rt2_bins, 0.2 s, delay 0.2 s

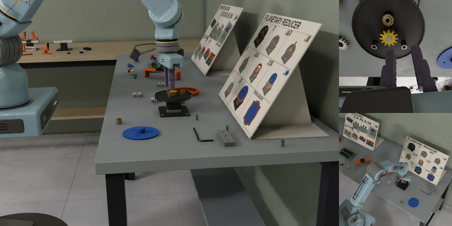R 559 -130 89, 1 0 -100, 23 -97 1, 22. Camera 469 -1267 349, 8 95 -29, 100 -9 -2

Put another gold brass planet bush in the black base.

0 95 112 124 128 128 152 178
